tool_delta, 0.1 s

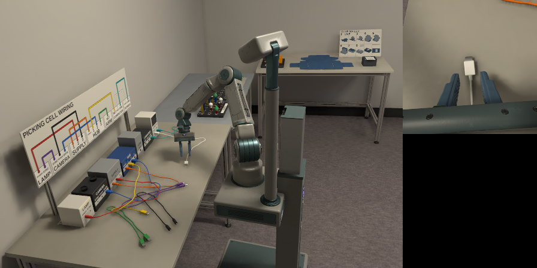R -158 932 1672, 0 89 -45, -100 0 1, 33. Base. Camera 980, -3 44 90, 100 8 0

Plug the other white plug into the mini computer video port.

R504500528501500498500 B500500500
